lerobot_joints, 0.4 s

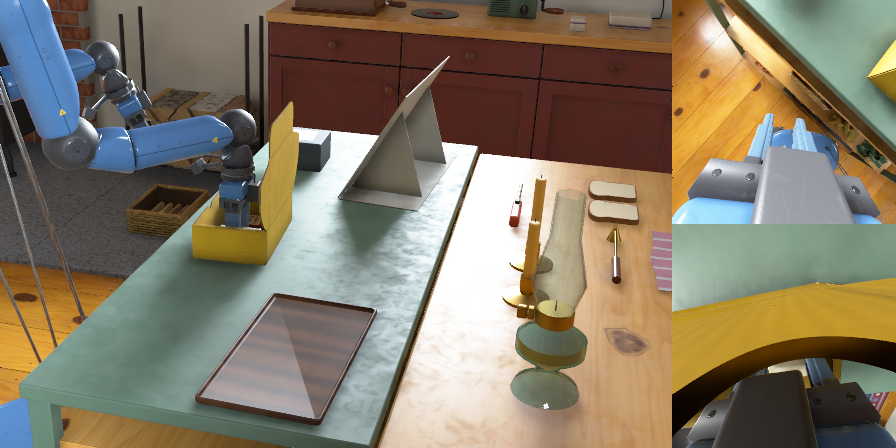R joints -11 7 87 0 -95 39, 472 -142 38, -1 0 -100, -47 -88 1, 51. L joints 8 -29 130 4 -76 -8, 352 241 118, 43 0 -90, 0 -100 0, 30. Torso joints 768. Base. Camera 106 -1846 819, 29 87 -40, 95 -31 3
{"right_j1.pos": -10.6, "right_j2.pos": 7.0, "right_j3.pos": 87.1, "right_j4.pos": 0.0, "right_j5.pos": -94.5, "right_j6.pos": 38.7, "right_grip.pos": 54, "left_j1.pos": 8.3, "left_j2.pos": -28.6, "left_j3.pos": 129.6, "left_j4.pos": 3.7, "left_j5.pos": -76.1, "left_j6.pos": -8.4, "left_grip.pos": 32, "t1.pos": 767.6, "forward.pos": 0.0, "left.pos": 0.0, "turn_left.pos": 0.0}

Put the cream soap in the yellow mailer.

{"right_j1.pos": -10.7, "right_j2.pos": 6.9, "right_j3.pos": 83.1, "right_j4.pos": -0.1, "right_j5.pos": -89.9, "right_j6.pos": 38.8, "right_grip.pos": 70, "left_j1.pos": 8.3, "left_j2.pos": -28.5, "left_j3.pos": 129.6, "left_j4.pos": 3.7, "left_j5.pos": -76.1, "left_j6.pos": -8.4, "left_grip.pos": 32, "t1.pos": 767.7, "forward.pos": 0.0, "left.pos": -0.1, "turn_left.pos": 0.0}
